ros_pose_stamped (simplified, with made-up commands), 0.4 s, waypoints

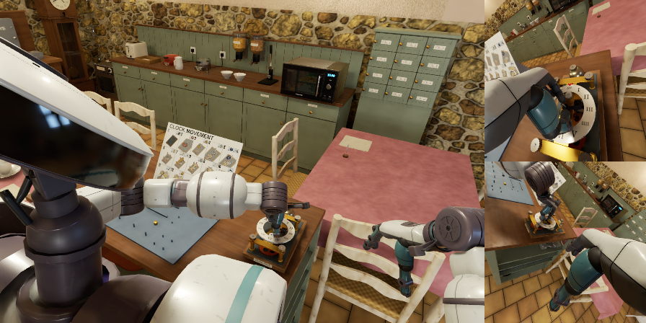R 495 -456 251, 0 0 -100, 87 50 -1, 119, tips 21 -14 152, 30 130 154, 6 130 155. L 710 -135 85, 0 -8 -100, -94 -35 3, 9, tips 24 -36 133, 26 -77 136, 9 -55 82. Base. Camera -108 -245 837, 83 25 -50, 30 -95 3
right_pose: {position: {x: 0.4954, y: -0.4555, z: 0.2510}, orientation: {x: -0.501, y: -0.866, z: 0.003, w: 0.001}}
right_gripper: {position: 0.1190}
right_thumb: {thumb_x: 0.0213, thumb_y: -0.0136, thumb_z: 0.1519}
right_index: {index_x: 0.0299, index_y: 0.1296, index_z: 0.1536}
right_middle: {middle_x: 0.0058, middle_y: 0.1303, middle_z: 0.1545}
left_pose: {position: {x: 0.7102, y: -0.1355, z: 0.0854}, orientation: {x: 0.820, y: -0.571, z: 0.023, w: 0.031}}
left_gripper: {position: 0.0095}
left_thumb: {thumb_x: 0.0240, thumb_y: -0.0363, thumb_z: 0.1334}
left_index: {index_x: 0.0262, index_y: -0.0774, index_z: 0.1358}
left_middle: {middle_x: 0.0086, middle_y: -0.0550, middle_z: 0.0824}
base: {forward: 0.0000, left: 0.0000, turn_left: 0.000}

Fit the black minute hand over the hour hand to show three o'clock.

right_pose: {position: {x: 0.4953, y: -0.4559, z: 0.2514}, orientation: {x: -0.501, y: -0.866, z: 0.003, w: 0.001}}
right_thumb: {thumb_x: 0.0212, thumb_y: -0.0135, thumb_z: 0.1519}
right_index: {index_x: 0.0300, index_y: 0.1295, index_z: 0.1536}
left_pose: {position: {x: 0.7099, y: -0.1326, z: 0.0966}, orientation: {x: 0.822, y: -0.568, z: 0.019, w: 0.027}}
left_gripper: {position: 0.0104}
left_thumb: {thumb_x: 0.0240, thumb_y: -0.0375, thumb_z: 0.1334}
left_index: {index_x: 0.0260, index_y: -0.0794, index_z: 0.1358}
left_middle: {middle_x: 0.0086, middle_y: -0.0547, middle_z: 0.0918}
base: {forward: 0.0001, left: 0.0001, turn_left: 0.000}
